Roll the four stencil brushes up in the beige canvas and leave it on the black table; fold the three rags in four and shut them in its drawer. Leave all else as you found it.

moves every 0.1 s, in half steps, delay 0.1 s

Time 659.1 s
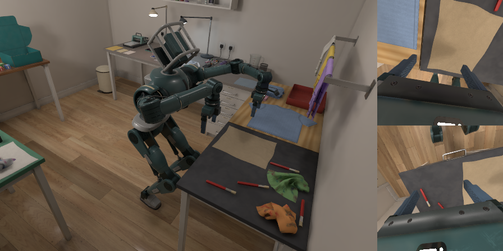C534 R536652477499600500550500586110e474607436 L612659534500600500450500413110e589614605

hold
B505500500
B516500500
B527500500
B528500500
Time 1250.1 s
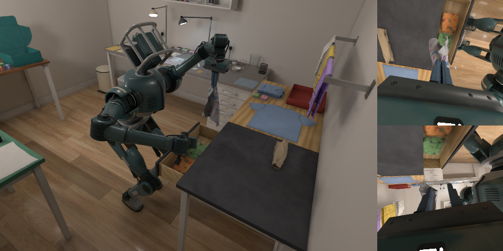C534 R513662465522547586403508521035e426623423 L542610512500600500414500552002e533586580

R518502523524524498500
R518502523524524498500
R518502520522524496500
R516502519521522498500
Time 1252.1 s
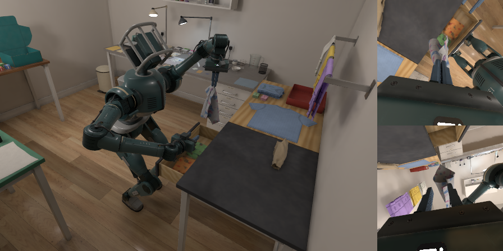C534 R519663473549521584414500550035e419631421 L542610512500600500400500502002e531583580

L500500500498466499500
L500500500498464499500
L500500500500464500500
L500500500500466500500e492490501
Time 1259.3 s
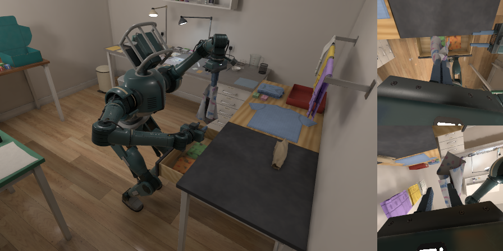C534 R529652480549521584414500550035e429626422 L542610512500600500425500434002e531583580

R503498502 L498500499500514500500
hold
hold
hold
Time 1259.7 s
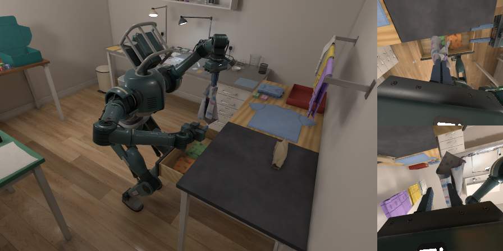C534 R530652480549521584414500551035e429626422 L542610512500600500421500439002e531583580

hold
R500500500
hold
hold
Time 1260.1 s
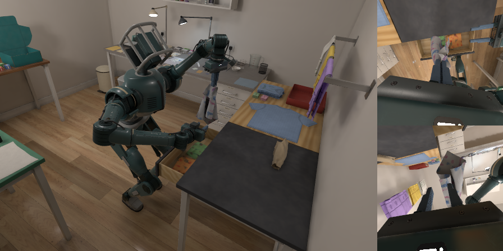C534 R530652480549521584414500551035e429626422 L542610512500600500421500439002e531583580

hold
hold
hold
hold
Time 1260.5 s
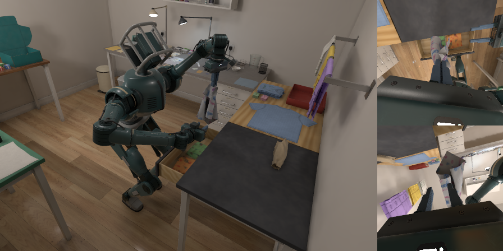C534 R530652480549521584414500551035e429626422 L542610512500600500421500439002e531583580

hold
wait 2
R499500502 L500500500500508500500
R496500505 L500500500500516500500
R494500508 L502500501500522500500
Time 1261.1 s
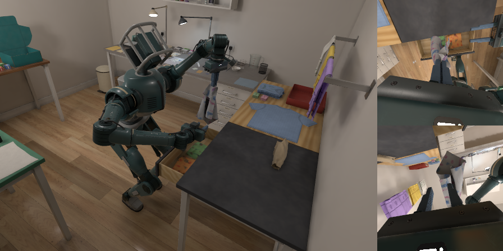C534 R529652480549521584414500550035e429626422 L542610512500600500419500442002e531583580

R493500510 L500500500500524500500
R493500510 L500498500500526500500
R493500510 L500498500500528500500
R493500510 L500500500500528500500
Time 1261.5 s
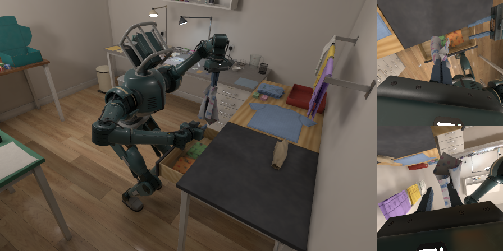C534 R528652483549521584414500551035e428626422 L542610512500600500408500460002e532584580

R493500510 L500502500500528500500
R493500510e499492502 L500500500500526500500
R493500510 L500500500500526500500e498500499
R495500511 L500500500500528500500
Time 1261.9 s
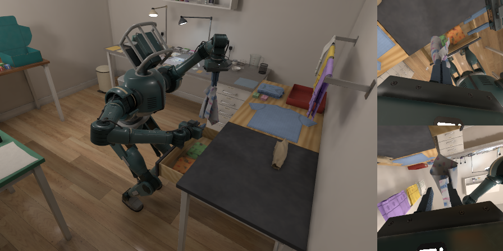C534 R526652485549521584414500551035e427625422 L542610512500600500403500477002e533585580

R493502510 L500498500500528500500
R493500510 L500500500500526500500e497496500
R493500510 L500500500502526501500e492490504
R493500510 L498500499500528500500
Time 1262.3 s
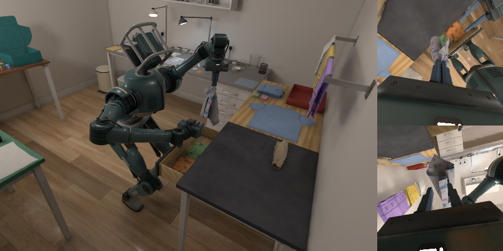C534 R525652487549521584414500551035e426625422 L542610512500600500400500498002e532585580

R493500510 L500500500500528500500
R493500510 L502500501500526500500
R493500510 L500500500500526500500
R493500510 L500500500500528500500
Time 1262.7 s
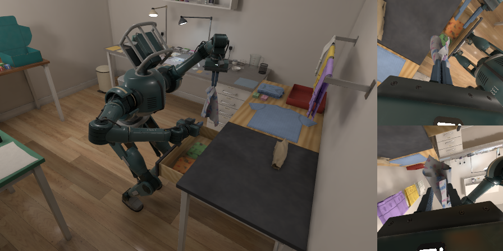C534 R523652489549521584414500551035e425625422 L542610512500600500402501521002e533585580

R495500511 L500500500500528500500e498500499
R496500509 L500500500502526501500e492492501
R493500510 L500500500500526500500e490490503
R493500510 L500500500500528500500
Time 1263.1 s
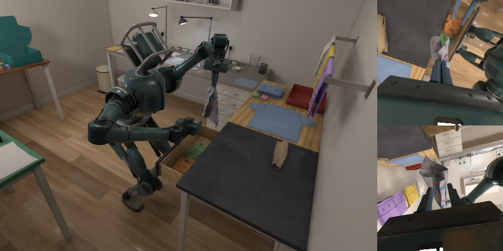C534 R522652492549521584414500551035e424625422 L542610512500600500409500541002e532585580

R493500510 L500500500500528500500
R494500508 L500500500500524500500
R494500508 L500500500500522500500
R495500506 L500498500500518500500
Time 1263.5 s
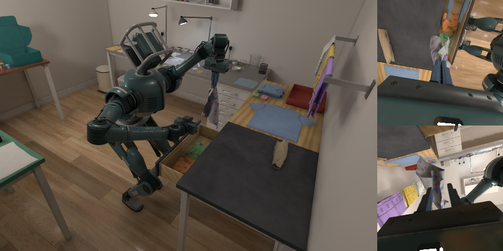C534 R521652493549521584414500551035e424625422 L542610512500600500417501556002e533586580

R496500505 L500500500500512500500
hold
L500500500
hold
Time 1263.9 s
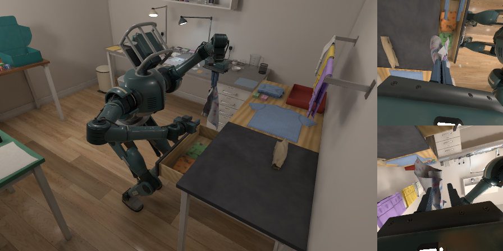C534 R520652494549521584414500551035e424625422 L542610512500600500421501562002e534586580

hold
hold
hold
hold
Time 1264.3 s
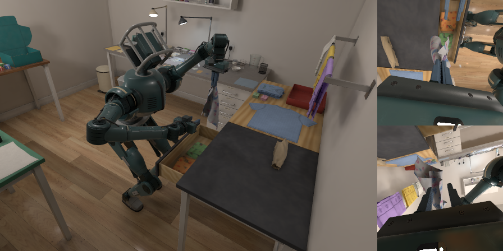C534 R520652494549521584414500551035e424625422 L542610512500600500421501562002e534586580

R507500510
R514498522
R519498531
R522498535
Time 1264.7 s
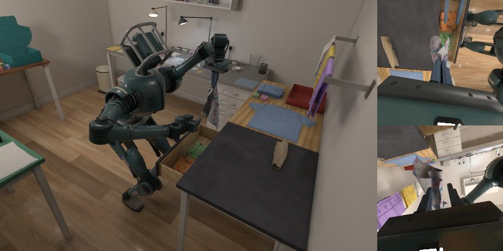C534 R523652499549521584414500550035e428624423 L542610512500600500421501562002e534586580

R522498535
R519496531
R517498524
R512498518
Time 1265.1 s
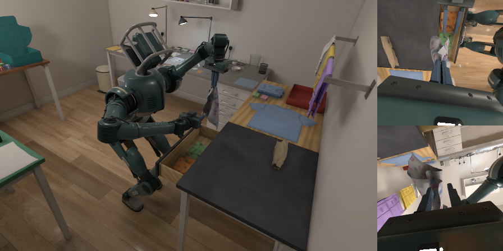C534 R527651506549521584414500550035e435624424 L542610512500600500421501562002e534586580

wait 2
R500500500
hold
R502500501
R504502508
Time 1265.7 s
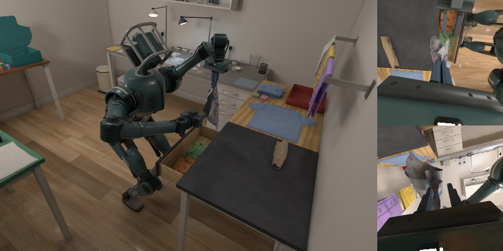C534 R528651506549521584414500551035e436624424 L542610512500600500421501562002e534586580

R510504517
R511504523502500501500
R510502520
R506502512
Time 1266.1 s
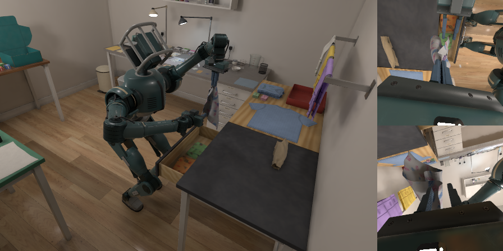C534 R530652510549521585414499550035e440624425 L542610512500600500421501562002e534586580

hold
R500500500
R500500500500500500483
hold
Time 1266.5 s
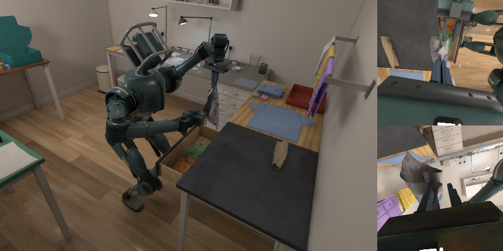C534 R530652511549520585414499551035e441624425 L542610512500600500421501562002e534586580

hold
hold
R500500500500500500482
hold
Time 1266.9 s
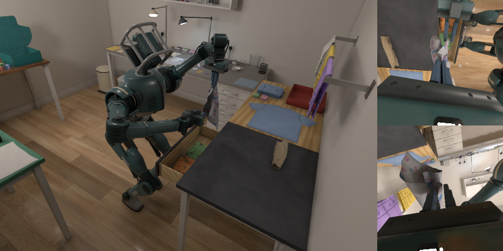C534 R530652511549520585414499551010e441624425 L542610512500600500421501562002e534586580

hold
hold
hold
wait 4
R497498490493500503500 L505502504
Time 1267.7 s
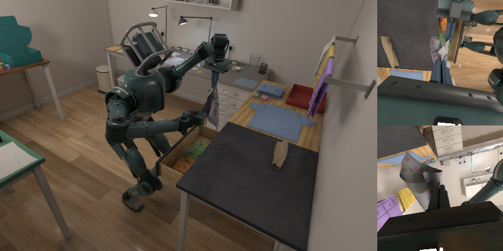C534 R530652511549520585414500551002e441624425 L542610512500600500421501562002e534586580

R497498480487500508500 L511504505499500502500
R495496472480500510500 L514508508498498503500e506502512
R493496468476500512500 L517510510498496503500e507502515
R493494465475500514500 L517512510498496503500
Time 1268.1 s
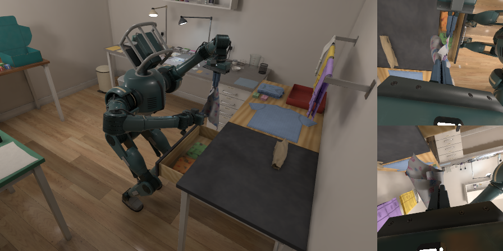C534 R529651504547537580414500551002e438612428 L546612514498600498420500560002e535587582

R495494467475500514500 L516514509498498503500
R496492465475500514500 L517516507496498502500
R496490465475500514500 L514518508496496502500
R496488465475500514500e494456525 L513520507496496502500
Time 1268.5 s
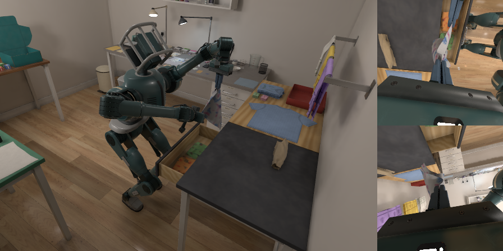C534 R528649497543554573414500550002e436599434 L548615515497600496419500558002e538589586

R497488466477502515500e498468520 L512520504499496502500
R499486467477502515500e502472518 L510520503499496502500
R498484469475500514500e504474518 L509522504496498502500
R499482470475500514500e509478519 L509522504496498502500
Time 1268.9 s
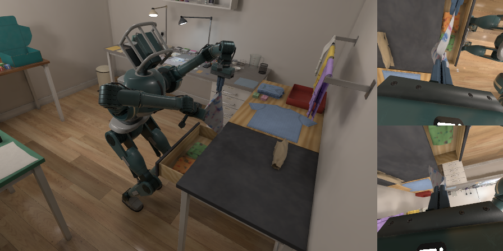C534 R527646490536571561414500551002e436592438 L551620516496600494417500556002e540591589

R501482471475500514500e512482518 L508524503498496503500
R501482471475500514500e516484519 L506524499499496502500
R501480471477500515500e519486518 L504522498497498500500
R501480474478500514500e522486518 L504522498497498500500
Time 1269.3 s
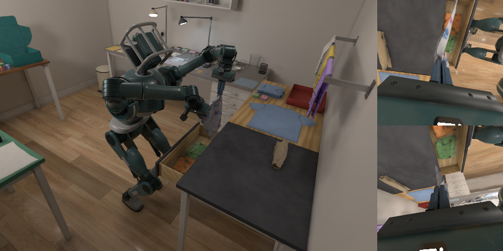C534 R528642483527584546414500551002e439589442 L552625516494599492416500554002e542594591

R503480475475500514500e524480525 L504524498498496503500
R505478476475500514500 L504524498498496503500
R506478477475500514500e528482530 L504524498497498500500
R507480480478500514500e530492524 L502520497497498500500
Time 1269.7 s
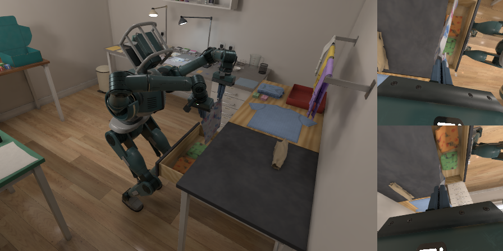C534 R529637478518594530414500551002e445585448 L553630515493599489415500552002e544596592

R506482482482500512500e526494521 L504518495
R503486485484500508500 L502514497500498500500
R503490490488500506500 L501510498
R501494491 L502506501
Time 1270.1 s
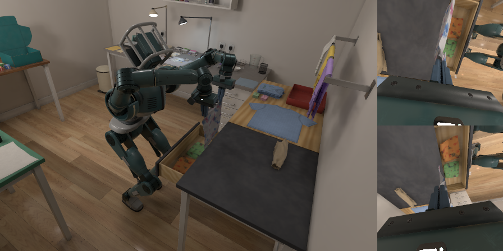C534 R530634476511598519414500551002e449583452 L553633514492599488414500551002e545598592

R501498496
hold
hold
hold
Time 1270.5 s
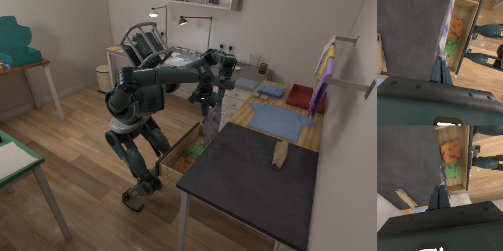C534 R530634475511598518414500551002e450583453 L553634514492599488414500551002e545598592

hold
hold
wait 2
R503498500497500500500 L506504505496500502500
R507496500 L508508506491498506500
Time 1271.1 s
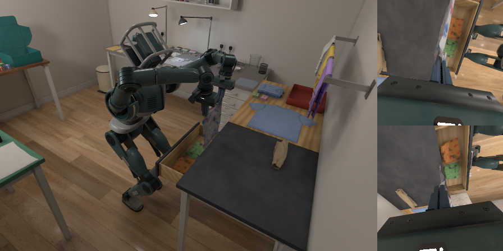C534 R530633475511598518414500551002e450583453 L553634514492599486414500551002e546598593

R512492504496500502500 L513510507486498509500
R514490505 L515512506483500510500
R514490508498500503500 L515514506483500510500e512522535
R515490506496500502500 L515516506482500512500e510522534
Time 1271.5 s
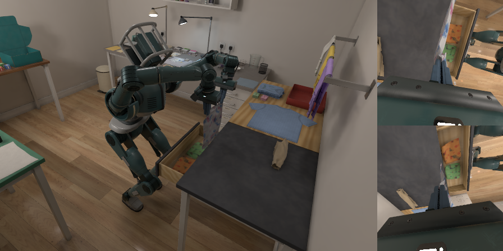C534 R533632477509598516414500551002e454582456 L555636515486596475414500551002e549603600

R515490506496500502500 L515516506482500512500
R515490506 L515516506482500512500
R515490506497500500500 L514512505483500510500
R512490504497500500500 L513512507484498508500
